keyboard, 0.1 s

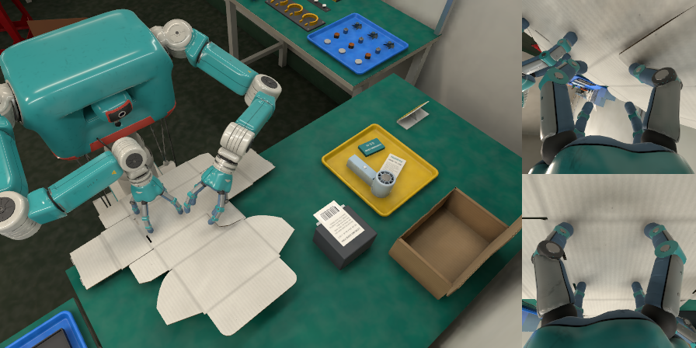R -293 927 541, 15 97 -19, 98 -17 -9, 119, tips 0 -66 123, 66 0 123, 0 66 123, -66 0 123. L -154 860 503, -45 68 -58, 66 69 30, 76, tips 0 44 123, 46 0 124, 0 -46 123, -46 0 123. Base. Camera 941, 0 81 59, 100 0 0

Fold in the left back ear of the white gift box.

R> x15 L> d1 r1 w1
